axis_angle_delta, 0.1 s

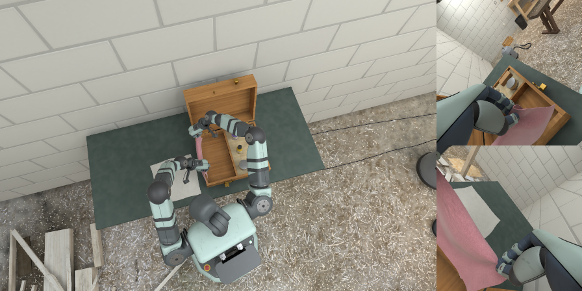R 572 -131 1035, 2 2 -100, 25 97 2, 0, tips 13 27 103, 16 34 102, 4 36 104, -10 38 102. L 377 -80 1035, -1 -2 -100, 25 97 -2, 0, tips 12 -36 102, 18 -47 106, 4 -47 105, -10 -42 102. Base. Camera -25 29 2484, 32 -16 -94, -48 -88 -1

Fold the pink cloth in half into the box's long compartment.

right position: 0.0 0.0 0.0; thumb: 0.1 0.7 -0.2; index: 0.0 -0.3 -0.1; middle: 0.0 -0.2 -0.1; ring: 0.0 0.0 0.1
left thumb: 0.2 -0.5 -0.2; index: -0.1 0.6 -0.2; middle: 0.0 0.2 -0.1; ring: 0.0 0.0 0.0
base: 0.0 0.0 0.0
